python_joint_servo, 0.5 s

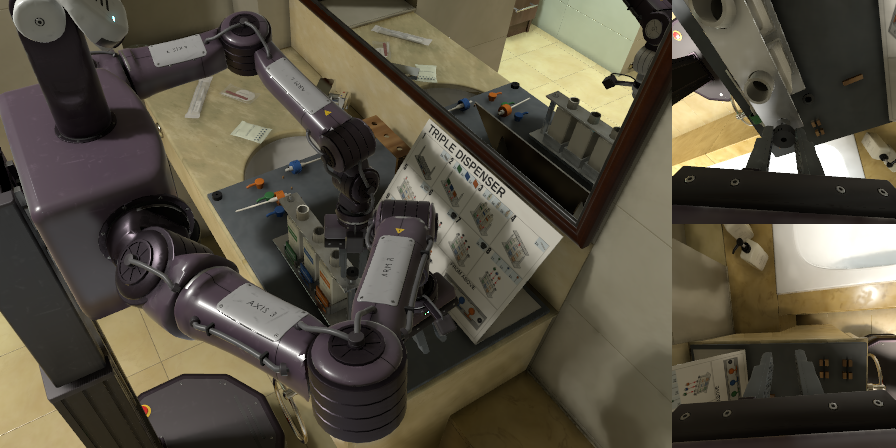R joints 127 67 -133 122 -75 -11 50, 441 -352 228, 23 -20 -95, -97 -3 -23, 26. L joints 96 -2 -105 82 -66 15 57, 418 -130 188, -10 -18 -98, 87 -49 0, 24. Torso joints 786. Base. Camera 31 -716 1080, 35 58 -73, 87 -50 1
right.servo_j([2.210, 1.173, -2.328, 2.122, -1.317, -0.195, 0.868])
right.gripper.move(0.026)
left.servo_j([1.675, -0.038, -1.825, 1.432, -1.152, 0.254, 0.991])
left.gripper.move(0.024)
torso.move(0.786)
base.move(0.000, 0.000, 0.000)

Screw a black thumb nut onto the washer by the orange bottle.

left.servo_j([1.659, -0.049, -1.840, 1.416, -1.144, 0.243, 0.984])
left.gripper.move(0.001)
